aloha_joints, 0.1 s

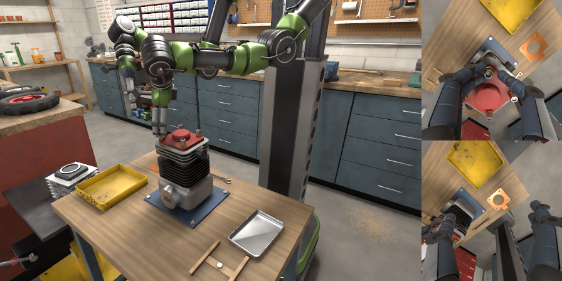R joints 22 15 107 41 -106 121, 535 -335 310, 0 0 -100, -59 -81 0, 126, tips 0 -75 146, 12 74 147, -12 74 147. L joints -29 40 58 41 -105 72, 582 -146 257, 8 -10 -99, -79 -61 0, 19, tips 0 18 145, 12 -18 146, -12 -18 147. Torso joints 755. Base. Camera 1027 395 549, -70 -56 -44, -61 79 -4
[-0.508, 0.697, 1.004, 0.709, -1.832, 1.257, 0.15, 0.000, 0.018, 0.145, 0.012, -0.018, 0.146, -0.012, -0.018, 0.147, 0.393, 0.261, 1.875, 0.708, -1.854, 2.111, 1.00, 0.000, -0.075, 0.146, 0.012, 0.074, 0.147, -0.012, 0.074, 0.147, 0.755, 0.000, 0.000, 0.000]

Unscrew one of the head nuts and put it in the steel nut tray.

[-0.509, 0.701, 0.996, 0.706, -1.837, 1.250, 0.16, 0.000, 0.018, 0.145, 0.012, -0.018, 0.146, -0.012, -0.018, 0.147, 0.393, 0.261, 1.875, 0.708, -1.853, 2.111, 1.00, 0.000, -0.075, 0.146, 0.012, 0.074, 0.147, -0.012, 0.074, 0.147, 0.755, 0.000, 0.000, 0.000]
